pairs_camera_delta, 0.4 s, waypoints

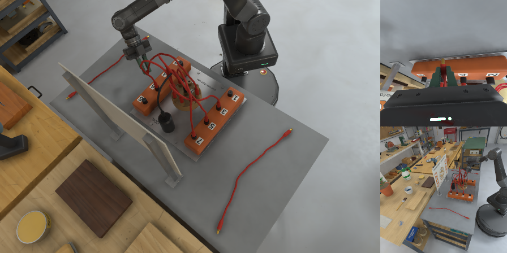R -194 -250 1132, 33 81 48, 79 -52 34, 14. Base. Camera 981, -10 -42 -90

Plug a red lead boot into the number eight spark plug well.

position x=-13 y=+71 z=-84 rotation rx=-10.0 ry=+15.1 rz=-1.6 grip=-14
